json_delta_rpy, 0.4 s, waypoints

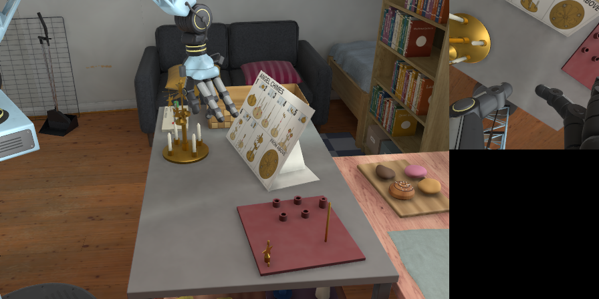R 642 -216 260, 0 -7 -100, 6 -100 7, 38, tips 0 -32 176, 30 119 162, 0 30 178, -30 125 157. Camera -63 -1254 798, 53 70 -48, 79 -61 -2

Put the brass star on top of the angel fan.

{"arm": {"position": {"x": -37.4, "y": -135.8, "z": -50.5}, "rotation": {"roll": -0.3, "pitch": -0.3, "yaw": -0.7}, "thumb": {"thumb_x": 0.0, "thumb_y": -0.2, "thumb_z": -0.1}, "index": {"index_x": 0.0, "index_y": 5.6, "index_z": -5.6}, "middle": {"middle_x": 0.0, "middle_y": 0.0, "middle_z": -0.1}, "ring": {"ring_x": 0.0, "ring_y": -0.8, "ring_z": 0.7}}}
